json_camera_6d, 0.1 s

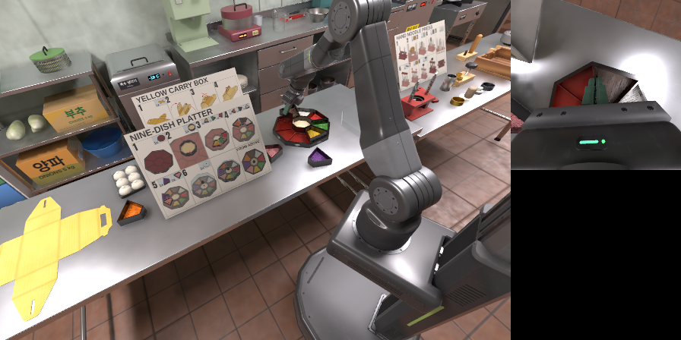R 142 -271 1081, -20 50 84, 62 -60 51, 2. Base. Camera 670, -7 -69 -72
{"arm": {"position": [0.142, -0.271, 1.081], "rotation": [-0.756, -0.625, 0.195, 0.624, -0.596, 0.505], "gripper": 0.002}, "base": [0.000, 0.000, 0.000]}

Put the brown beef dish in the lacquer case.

{"arm": {"position": [0.143, -0.266, 1.086], "rotation": [-0.756, -0.625, 0.195, 0.624, -0.597, 0.505], "gripper": 0.000}, "base": [0.000, 0.000, 0.000]}
